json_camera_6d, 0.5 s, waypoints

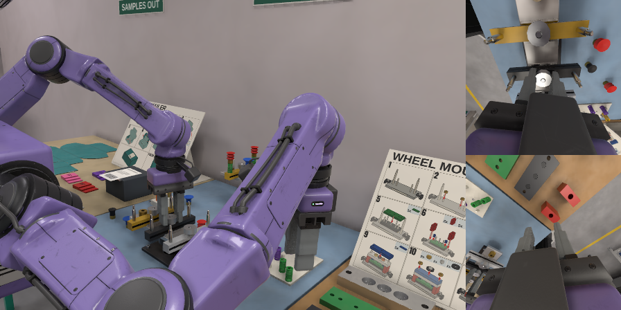R 105 158 582, -4 96 27, 17 28 -95, 38. L -147 148 865, -3 96 27, 85 -12 52, 27. Base. Camera 477, 4 -96 -27
{"right": {"position": [0.105, 0.158, 0.582], "rotation": [0.984, -0.008, 0.179, 0.175, 0.275, -0.945], "gripper": 0.038}, "left": {"position": [-0.147, 0.148, 0.865], "rotation": [-0.529, -0.248, 0.812, 0.848, -0.120, 0.516], "gripper": 0.027}, "base": [0.000, 0.000, 0.000]}

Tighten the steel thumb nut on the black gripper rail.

{"right": {"position": [0.105, 0.158, 0.582], "rotation": [0.984, -0.008, 0.180, 0.175, 0.275, -0.945], "gripper": 0.038}, "left": {"position": [-0.146, 0.148, 0.864], "rotation": [0.357, -0.244, 0.901, 0.933, 0.131, -0.334], "gripper": 0.000}, "base": [0.000, 0.000, 0.000]}
